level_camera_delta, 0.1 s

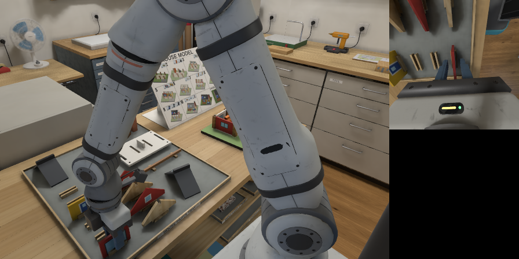R -186 544 396, 0 100 -1, 73 0 -69, 29. Base. Camera 585, 0 52 85, 100 -1 0

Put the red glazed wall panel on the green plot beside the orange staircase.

R501503500500500500500
